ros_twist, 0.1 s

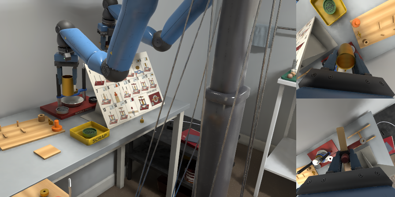R 619 -137 283, 20 -7 -98, -33 -94 0, 27. L 524 182 188, 1 0 -100, 71 71 1, 50. Base. Camera -467 909 595, 56 -74 -37, -78 -62 6

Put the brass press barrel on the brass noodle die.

right_twist: {linear: {x: 0.000, y: 0.000, z: 0.000}, angular: {x: 0.00, y: 0.00, z: 0.00}}
right_gripper: {position: 0.000}
left_twist: {linear: {x: 0.158, y: -0.156, z: 0.037}, angular: {x: 0.02, y: 0.06, z: 0.01}}
left_gripper: {position: 0.040}
cmd_vel: {linear: {x: 0.000, y: 0.000}, angular: {z: 0.00}}
